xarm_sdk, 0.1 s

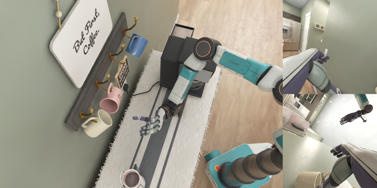R 533 -373 354, 94 -24 26, 5 81 58, 93, tips 15 -12 121, 22 106 118, 4 107 122, -13 107 118, -28 103 97. L 513 -1 591, 52 -67 -53, -85 -47 -23, 93, tips 15 10 122, 21 -103 119, 4 -105 123, -13 -106 119, -28 -101 98. Camera 598 -83 1292, -13 -41 -90, -91 42 -5
right.set_servo_cartesian([532.9, -372.9, 354.0, 66.0, 50.7, 56.5])
right.set_gripper_position(850)
right.move_thumb(14.6, -12.4, 121.1)
right.move_index(21.6, 105.7, 118.2)
right.move_middle(3.7, 107.2, 121.9)
right.move_ring(-12.7, 107.1, 118.2)
right.move_little(-28.3, 103.5, 97.2)
left.set_servo_cartesian([513.0, -0.7, 591.0, -156.0, -54.7, -80.9])
left.set_gripper_position(850)
left.move_thumb(15.0, 9.7, 122.0)
left.move_index(21.3, -103.4, 119.1)
left.move_middle(4.0, -104.9, 122.9)
left.move_ring(-12.6, -105.6, 119.4)
left.move_little(-28.4, -101.5, 98.4)

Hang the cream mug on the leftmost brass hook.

right.set_servo_cartesian([535.3, -371.7, 353.5, 66.0, 50.7, 56.5])
right.move_thumb(14.7, -12.2, 121.2)
right.move_index(21.6, 105.7, 118.3)
right.move_middle(3.6, 106.7, 122.0)
right.move_ring(-12.6, 107.3, 118.2)
right.move_little(-28.2, 103.9, 96.8)
left.set_servo_cartesian([512.9, -0.6, 591.0, -156.0, -54.7, -81.0])
